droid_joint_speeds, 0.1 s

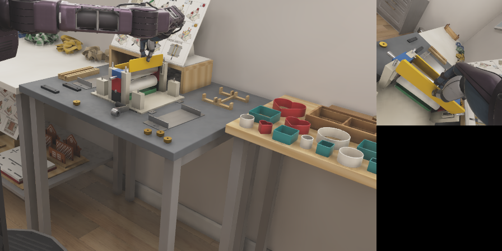R joints 89 65 -94 74 129 -68 -73, 511 -313 983, 4 6 -100, 30 95 7, 0, tips 13 33 104, 21 45 106, 6 45 105, -9 36 47, -18 35 43. Torso joints 673. Base. Camera -897 -998 1415, 86 30 -40, 37 -93 8

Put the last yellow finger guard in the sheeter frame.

[-0.02, 0.02, 0.00, 0.05, -0.01, 0.04, 0.01, 1.00, 0.000, 0.000, 0.000, 0.000, 0.000, 0.000, 0.000, 0.000, 0.000, 0.000, 0.000, 0.000, 0.000, 0.000, 0.000, 0.000, 0.000, 0.000, 0.00]
